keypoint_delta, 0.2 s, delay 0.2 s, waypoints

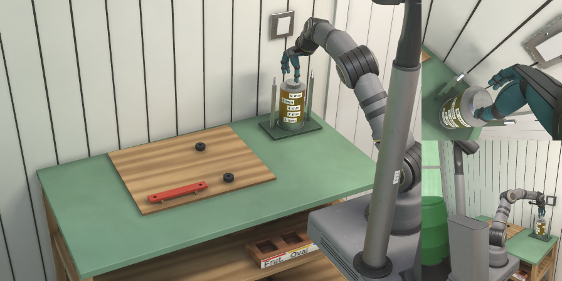R 245 900 1828, 0 100 0, -40 0 92, 52, tips 12 6 105, 18 71 106, 3 71 106. Base. Camera 1096, 0 53 85, 100 1 0

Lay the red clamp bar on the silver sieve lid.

R420460451504500489496500507t500496500i500506500m500507500 B500500500
